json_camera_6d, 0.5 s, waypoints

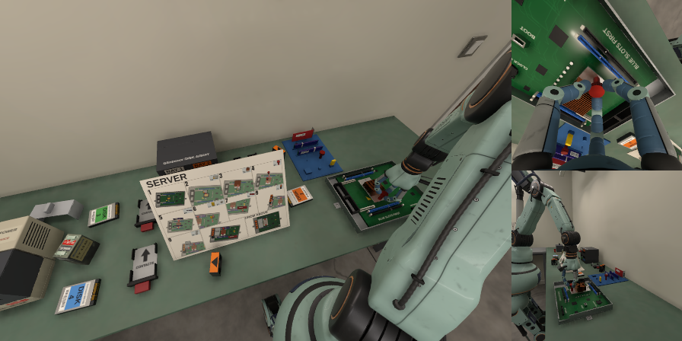R 491 85 722, 0 62 79, -87 39 -30, 21, tips 0 -18 147, 16 9 148, -15 9 148. Base. Camera 695, 0 -61 -79
{"arm": {"position": [0.491, 0.085, 0.722], "rotation": [0.494, 0.684, -0.536, -0.869, 0.389, -0.305], "gripper": 0.021, "thumb": [0.000, -0.018, 0.147], "index": [0.016, 0.009, 0.148], "middle": [-0.015, 0.009, 0.148]}, "base": [0.000, 0.000, 0.000]}

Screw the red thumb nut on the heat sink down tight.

{"arm": {"position": [0.491, 0.085, 0.723], "rotation": [-0.532, 0.666, -0.523, -0.847, -0.417, 0.330], "gripper": 0.003, "thumb": [0.000, 0.005, 0.133], "index": [-0.015, -0.008, 0.123], "middle": [0.015, -0.009, 0.123]}, "base": [0.000, 0.000, 0.000]}
